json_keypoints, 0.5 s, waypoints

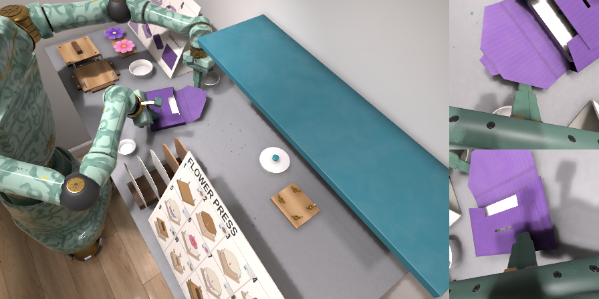R 527 74 42, 31 43 -85, 29 -89 -34, 0. L 670 235 37, -7 -28 -96, -84 53 -10, 0. Base. Camera 728 -615 870, 4 55 -83, 100 -1 5
{"right": {"points": [489.7, 22.2, 143.3, 524.2, 82.5, 45.0, 530.1, 64.7, 38.1]}, "left": {"points": [678.2, 268.5, 152.1, 661.6, 240.4, 36.2, 678.4, 229.7, 38.1]}, "base": [0.0, 0.0, 0.000]}

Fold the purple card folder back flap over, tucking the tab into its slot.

{"right": {"points": [490.2, 23.1, 138.0, 524.4, 83.3, 39.5, 530.2, 65.4, 32.6]}, "left": {"points": [666.5, 259.4, 176.9, 646.7, 234.0, 60.8, 663.6, 223.2, 62.1]}}
